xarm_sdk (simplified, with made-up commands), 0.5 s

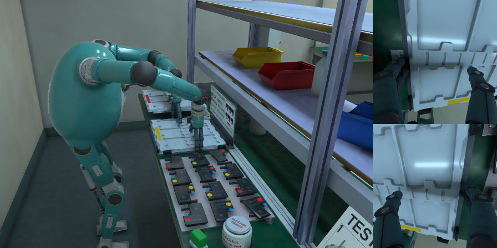R 451 -355 35, 0 22 -98, 2 -98 -22, 123, tips 0 -75 145, 12 63 151, -12 66 149. L 422 -91 34, 1 -21 -98, 2 -98 21, 123, tips 0 75 145, 12 -67 149, -12 -63 150. Base. Camera 89 -1652 709, 22 89 -40, 97 -23 1
right.set_servo_cartesian([451.1, -355.4, 35.3, -167.4, -0.2, 1.2])
right.set_gripper_position(827)
right.move_thumb(0.0, -75.3, 145.2)
right.move_index(11.5, 62.7, 150.5)
right.move_middle(-11.5, 66.2, 149.4)
left.set_servo_cartesian([422.2, -91.4, 34.3, 167.7, -0.5, 1.1])
left.set_gripper_position(829)
left.move_thumb(0.0, 75.2, 145.3)
left.move_index(11.5, -67.1, 148.8)
left.move_middle(-11.5, -62.8, 150.0)
base.move(0.0, 0.0, 0.0)

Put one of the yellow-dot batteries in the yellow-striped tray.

right.set_servo_cartesian([450.2, -355.4, 74.5, -167.0, -0.3, 1.2])
right.set_gripper_position(850)
right.move_thumb(0.0, -75.2, 145.0)
right.move_index(11.5, 73.4, 146.8)
right.move_middle(-11.5, 72.9, 147.0)
left.set_servo_cartesian([422.5, -91.2, 74.1, 167.4, -0.6, 1.2])
left.set_gripper_position(850)
left.move_thumb(0.0, 75.4, 145.6)
left.move_index(11.5, -73.4, 146.6)
left.move_middle(-11.5, -73.0, 146.6)
base.move(-0.1, 0.1, 0.0)
